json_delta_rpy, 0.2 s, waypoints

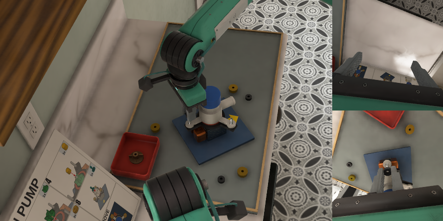R 601 -188 131, 0 0 -100, 53 -85 0, 16. L 573 184 210, 0 0 -100, 0 100 0, 110. Base. Camera 495 464 980, 15 -60 -78, -99 -11 -10

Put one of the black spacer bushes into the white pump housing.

{"right": {"position": {"x": 0.1, "y": 0.9, "z": -3.0}, "grip": 0.00}, "left": {"position": {"x": 0.3, "y": -0.1, "z": -0.2}}, "base": {"forward": -0.1, "left": 0.0, "turn_left": 0.0}}
